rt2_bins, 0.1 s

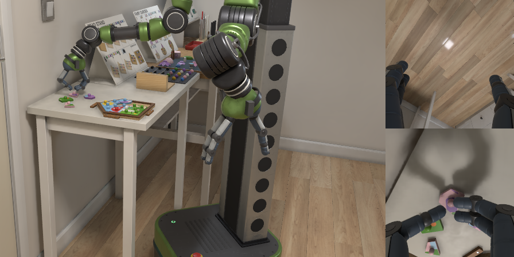R 538 -352 25, 5 1 -100, -99 -12 -5, 10, tips 0 -14 129, 12 13 131, -12 13 131. L 341 703 170, 0 0 -100, -100 0 0, 126, tips 0 75 145, 12 -74 147, -12 -74 147. Base. Camera 831 1563 589, -38 -86 -35, -92 38 6

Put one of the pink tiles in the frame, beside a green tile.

0 128 128 126 128 128 128 233 128 128 128 128 128 128 128 128 128 128 128 128 128 128 128 0 128 128 128 128 128 128 128 128 128 128 128 128
